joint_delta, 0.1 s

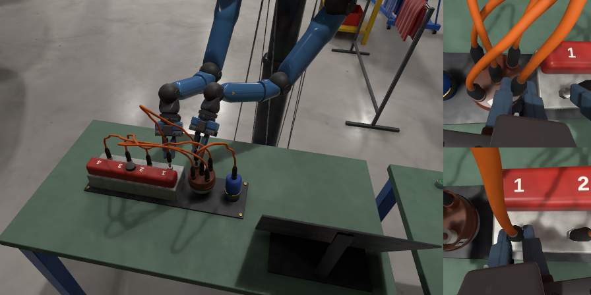R joints 4 25 85 15 -79 -25, 693 -205 144, 52 21 -83, 37 -93 0, 17. L joints -37 32 74 -27 -72 39, 667 -101 175, 69 2 -72, 3 -100 0, 16. Torso joints 787. Base. Camera 1336 244 930, -67 -25 -70, -38 92 3

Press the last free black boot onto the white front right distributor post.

R498499481496514496483 L501500479502513507484 B500500500
